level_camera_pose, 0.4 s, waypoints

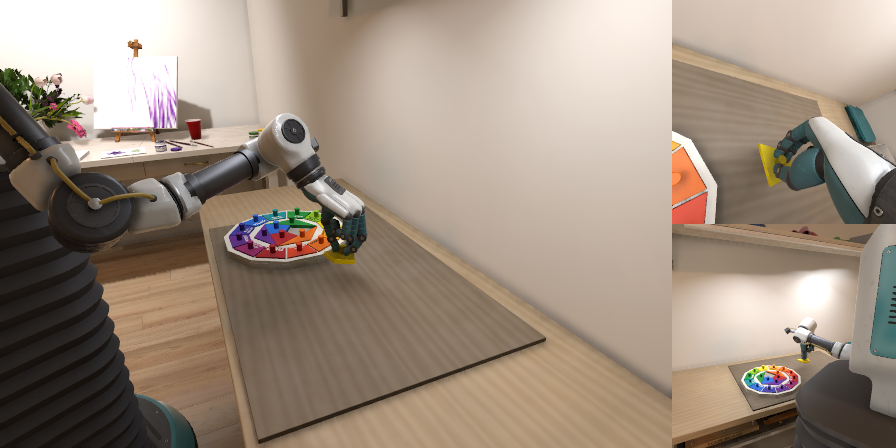R 2 326 655, -5 100 -3, 97 4 -24, 6, tips 15 36 124, 24 56 125, 6 57 125, -10 40 64, -21 39 57. Base. Camera 407, -1 39 92, 100 3 0
R500582414495600497597504476006t500500500i500500500m500500500r500500500l500500500 B500500500

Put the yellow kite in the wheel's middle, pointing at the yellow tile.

R482582449490599493576503435002t501502500i499498500
